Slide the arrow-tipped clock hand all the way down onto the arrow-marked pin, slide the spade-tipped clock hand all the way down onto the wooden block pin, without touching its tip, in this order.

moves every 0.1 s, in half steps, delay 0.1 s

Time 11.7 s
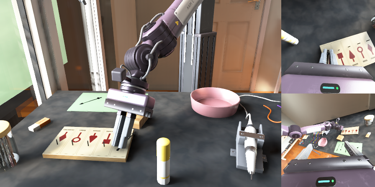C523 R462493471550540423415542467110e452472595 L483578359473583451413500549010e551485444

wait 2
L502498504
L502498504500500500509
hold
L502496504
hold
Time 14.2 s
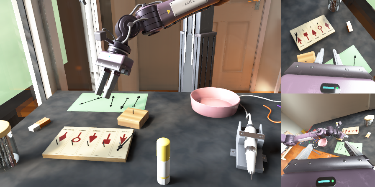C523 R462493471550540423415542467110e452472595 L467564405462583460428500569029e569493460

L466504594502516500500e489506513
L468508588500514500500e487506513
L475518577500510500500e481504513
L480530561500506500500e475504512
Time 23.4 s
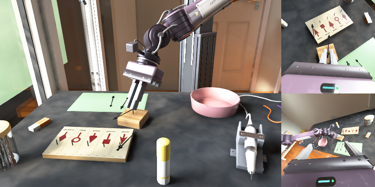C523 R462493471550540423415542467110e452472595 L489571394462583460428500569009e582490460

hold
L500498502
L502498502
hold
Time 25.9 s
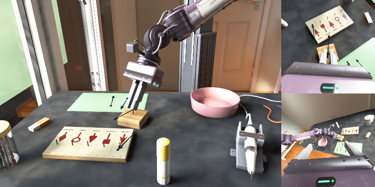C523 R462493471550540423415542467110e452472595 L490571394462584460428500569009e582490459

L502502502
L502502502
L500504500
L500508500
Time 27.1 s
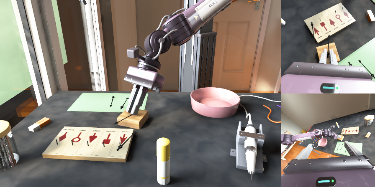C523 R462493471550540423415542467110e452472595 L490574394462583460428500569009e581490459

hold
hold
hold
hold
L502498502
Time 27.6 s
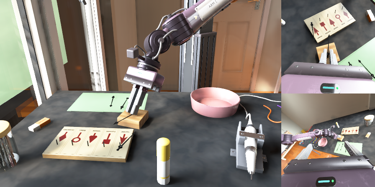C523 R462493471550540423415542467110e452472595 L490574394462584460428500569009e581490459

L502498502500500500509
hold
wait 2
L502494502500500500514
L502482502
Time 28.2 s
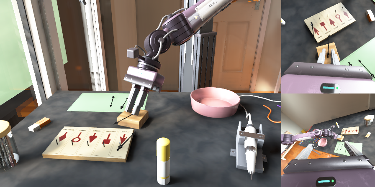C523 R462493471550540423415542467110e452472595 L490574394462584460428500569018e581490459

L502468504500500500514
L509448509
L515432515500500500514
L522428525e539492519
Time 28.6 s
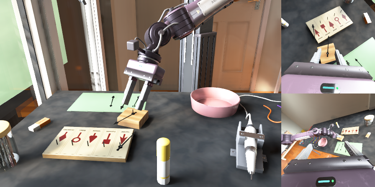C523 R462493471550540423415542467110e452472595 L490567395462584460428500569046e585489459

L528430530e540492525
L530438532e539488523
L528452530e533488520
L522466525
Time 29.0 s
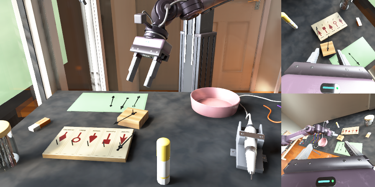C523 R462493471550540423415542467110e452472595 L496552401462584460428500569060e595487464

L519476521
L511486513
hold
hold
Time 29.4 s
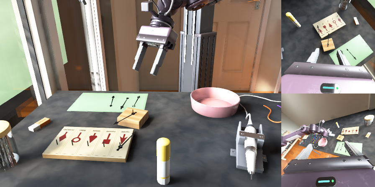C523 R462493471550540423415542467110e452472595 L500547405462584460428500569060e600484467

hold
hold
hold
hold
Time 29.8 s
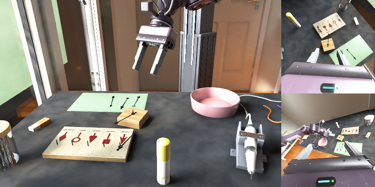C523 R462493471550540423415542467110e452472595 L500547405462584460428500569060e600485467

hold
hold
hold
hold
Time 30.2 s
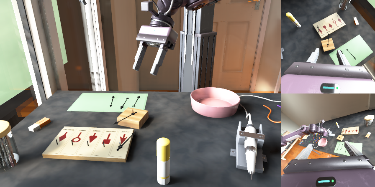C523 R462493471550540423415542467110e452472595 L500547405462584460428500569060e600485467

done
